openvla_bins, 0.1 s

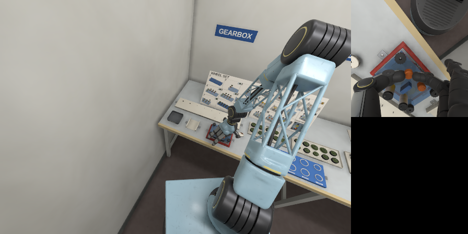R 354 146 1032, -4 64 77, -94 23 -24, 14, tips 0 -22 157, 30 96 176, 0 16 158, -30 103 173. Base. Camera 931, 0 -63 -78

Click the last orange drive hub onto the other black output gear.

128 129 129 128 128 128 0 128 128 128 128 128 128 128 128 128 128 128 128 128 128 128
